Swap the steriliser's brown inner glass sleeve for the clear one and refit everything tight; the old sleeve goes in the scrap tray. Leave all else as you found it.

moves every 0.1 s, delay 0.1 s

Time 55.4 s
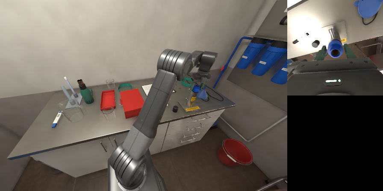C540 R597611396500600500600500497059e527538337

R499499498500532500500
R499499499500512499500
hold
R499499499500500500460
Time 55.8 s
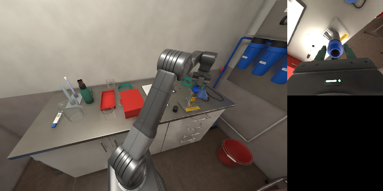C540 R597611396500600500591500458059e527538336

R500499499500499500460
R500499499500499500460
hold
R499499499500500500490
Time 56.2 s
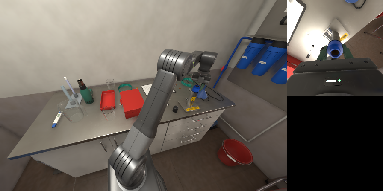C540 R597611396500600500591500459047e527538337

R499499499500500500490
R499499499500500500490
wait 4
R499499499500478500500
R499499499500455500500
R499499499500445500500
R499499499500444500500
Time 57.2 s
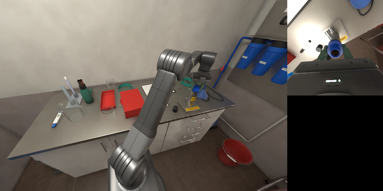C540 R597611396500600500599500489046e527538337

R499499499500444500500
R499499499500445501500
R499499499500445501500
R499499499500445500500
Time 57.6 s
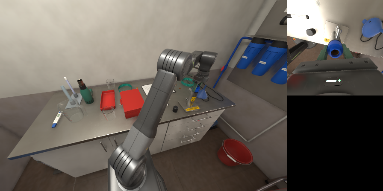C540 R597611396500600500575500566046e527538336

R499499499500444500500
R499499499500444500500
R499499499500445500500
R499499499500445500500
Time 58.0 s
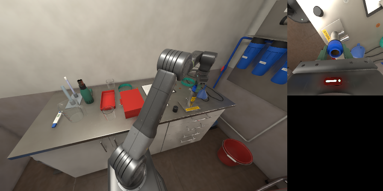C540 R597611396500600500503500600046e527538336

R499499499500444500500
R499499499500444500500
R499499499500445500500
R499499499500445500500
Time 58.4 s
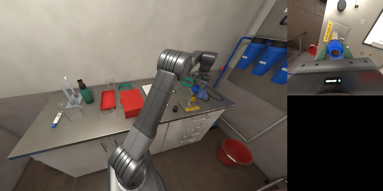C540 R597611396500600500429500570046e527538336

R499499499500444500500
R499499499500444500500
R499499499500445500500
R499499499500445499500
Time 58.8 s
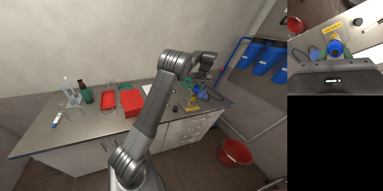C540 R597611396500600500400500495046e527538336

R499499499500444499500
R499499499500444500500
R499499499500445500500
R499499499500445500500
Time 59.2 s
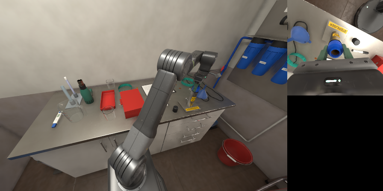C540 R597611396500600500435500424046e527538336

R499499499500444500500
R499499499500444500500
R499499499501445500500
R498499499501448500513
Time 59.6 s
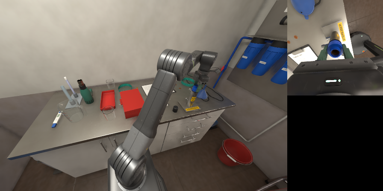C540 R597611396500600500512500401046e527538337

R498500499500467500500
R499500499500488500500
R499499499
R499499499501504500500
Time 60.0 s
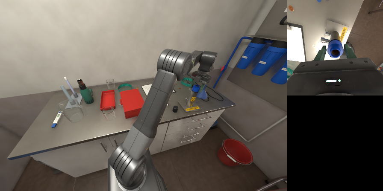C540 R597611396500600499558499419059e527538337

R499499499501523500500
R500499499500544500500
R500499499500554500500
R499499499500555500500
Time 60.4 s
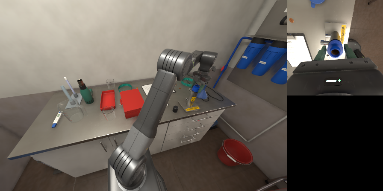C540 R597611396500600500529500404059e527538336

R499499499500555500500
R499499499500555500500
R499499499500555500500
R499499499500556500500
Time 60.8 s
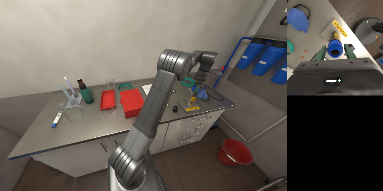C540 R597611396500600500450500414059e527538336

R499499499500556500500
R499499499500555500500
R499499499500555500500
R499499499500555500500
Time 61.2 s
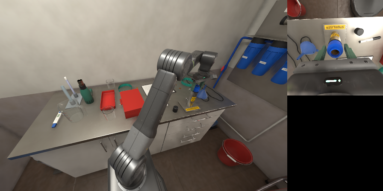C540 R597611396500600500402500478059e527538336

R499499499500555500500
R499499499500556500500
R499499499500556500500
R499499499500555500500
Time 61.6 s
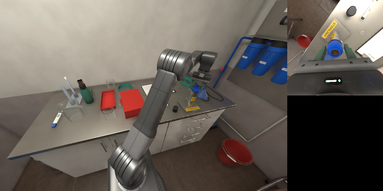C540 R597611396500600500418500557059e527538336

R499499499500555500500
R499499499500555500500
R499500499500556500500
R499500499500556500500
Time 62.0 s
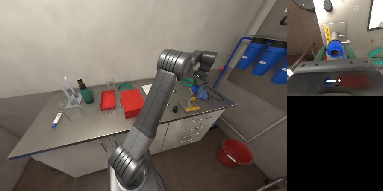C540 R597611396500600500486500599059e527538336

R499499499500555500500
R499499499500555500500
R499499499501555500500
R499499499500555500500
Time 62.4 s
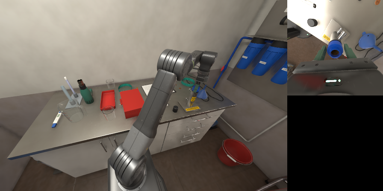C540 R597611396500600500563501578059e527538337

R499499498500556500500
R500499499500556499500
R500499499500555499500
R499499499500551500500
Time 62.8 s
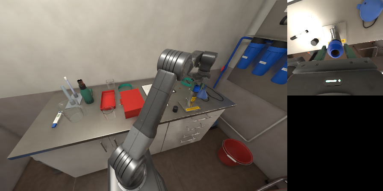C540 R597611396500600500600500506059e527538336

R499499499500533500500
hold
hold
R499499499500500500460
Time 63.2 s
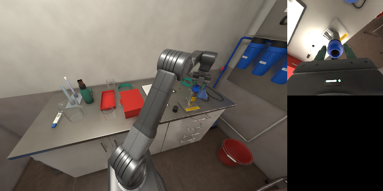C540 R597611396500600500591500458059e527538336

R499499499500500500460
R499499499500500500460
R499499499501500500460
R499500499501500500490
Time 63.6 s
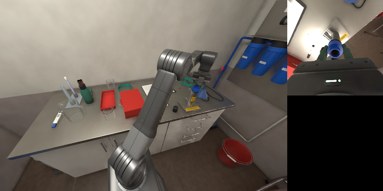C540 R597611396500600500591500458047e527538337

R499500499500500500490
R499500499500500500490
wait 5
R499499499500477500500
R499499499500454500500
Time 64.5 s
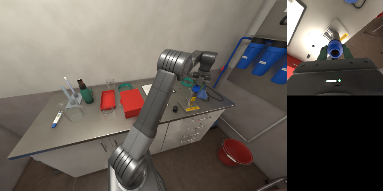C540 R597611396500600500591500458047e527538336

R499499499500445500500
R499499499500445500500
R499499499500444500500
R499499499500444500500
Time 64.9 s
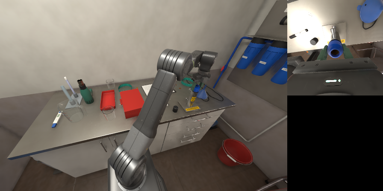C540 R597611396500600500595500530047e527538336

R499499499500445500500
R499500499500445500500
R499500499500444500500
R499500499500444500500
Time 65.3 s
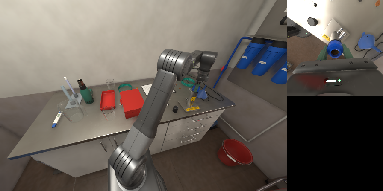C540 R597611396500600500543500590047e527538336

R499500499500445500500
R499500499500445500500
R499500499500444500500
R499500499500444500500
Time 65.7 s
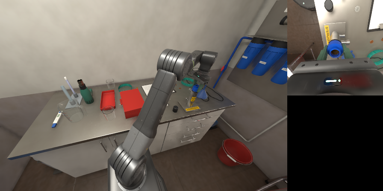C540 R597611396500600500463500593047e527538336

R499500499500445500500
R499500499500445500500
R499500499500444500500
R499500499500444500500
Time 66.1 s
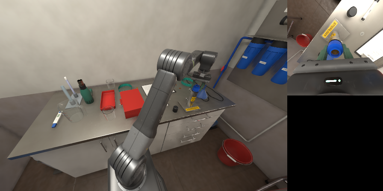C540 R597610396500600500407500536047e527538336

R499500499500445500500
R499500499500445500500
R499500499500444500500
R499500499500444500500
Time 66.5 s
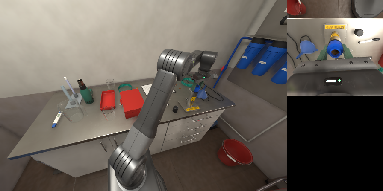C540 R597610396500600500410500456047e527538336

R499500499500445500500
R499500499500445500500
R499500499500444500500
R499500499500444500500
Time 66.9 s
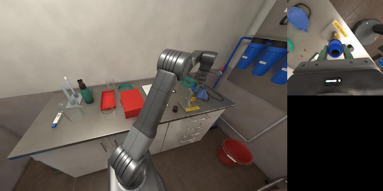C540 R597610396500600500471500404047e527538336

R499500499500445500500
R499500499500448500512
R499500499500467500500
R499500499500488500500
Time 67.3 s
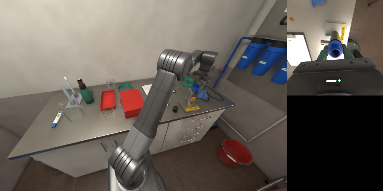C540 R597610396500600500549500413047e527538336

hold
R499499499500504500500
R499499499500523500500
R499499499500543500500
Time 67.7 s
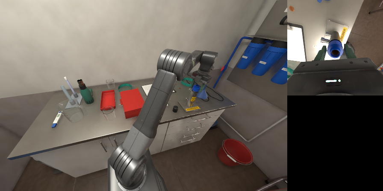C540 R597610396500600500556500417059e527538336

R499499499500553500500
R499499499500555500500
R499499499500555500500
R499499499500555500500
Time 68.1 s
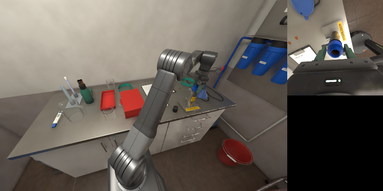C540 R597611396500600500489500401059e527538336

R499499499500555500500
R499499499500555500500
R499499499500555500500
R499499499500554500500
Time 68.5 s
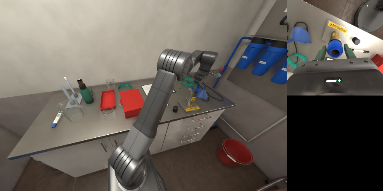C540 R597610396500600500420500440059e527538336

R499499499500554500500
R499499499500555500500
R499499499500555500500
R499499499500555500500
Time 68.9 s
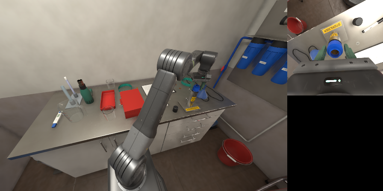C540 R597610396500600500401500517059e527538336

R499499499500555500500
R499499499500555500500
R499499499500555500500
R500499499500551500500
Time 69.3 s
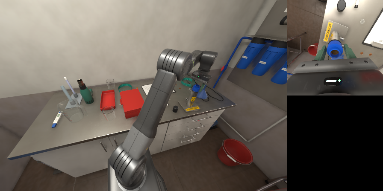C540 R597610396500600500445500583059e526538336

R500499499500532500500
hold
hold
R499499499500500500460
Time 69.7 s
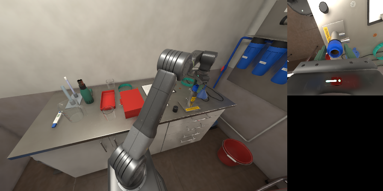C540 R597610396500600500491500600059e527538336

R499499499500500500460
R499500499500500500460
R499500499500500500460
R499500499500500500490
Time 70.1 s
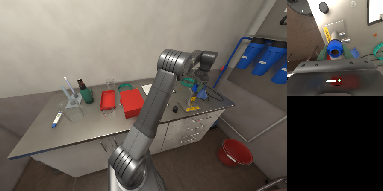C540 R597610396500600500491500600047e527538337

R499500499500500500490
R499500499500500500490
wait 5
R499499499500477500500
R499499499500455500500
R499499499500446500500
R499499499500445500500
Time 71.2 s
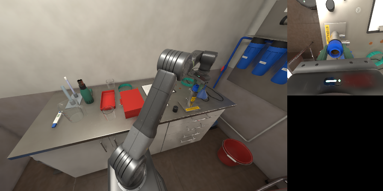C540 R597610396500600500459500591047e527538336

R499499499500445500500
R499499499500445500500
R499499499500445500500
R499498499500445500500
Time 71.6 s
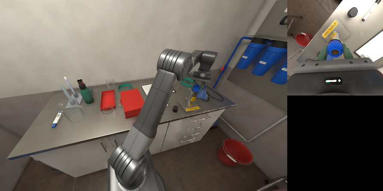C540 R597610396500600500406500533047e527538336

R499498499500445500500
R499498499500445500500
R499498499500445500500
R499498499500445500500
